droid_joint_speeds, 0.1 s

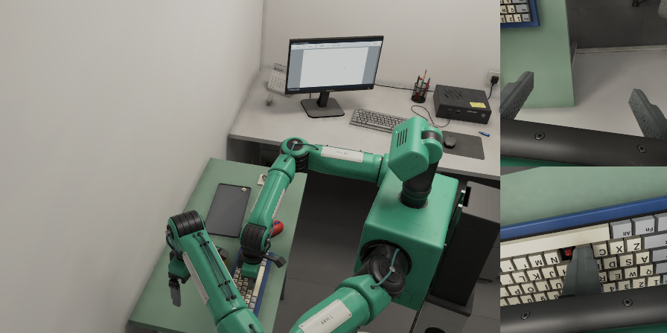R joints 89 -6 -101 90 -91 79 -96, 450 176 50, 0 1 -100, -22 98 1, 0. L joints 112 70 -94 105 101 -104 36, 520 430 273, 0 0 -100, 0 100 0, 110. Torso joints 578. Base. Camera 34 1175 1317, 32 -74 -59, -90 -43 4

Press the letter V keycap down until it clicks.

[-0.15, -0.02, -0.12, -0.05, -0.14, -0.11, 0.00, 1.00, -0.10, 0.05, -0.05, 0.07, -0.07, 0.13, 0.00, 0.00, 0.070, 0.000, 0.000, 0.00]
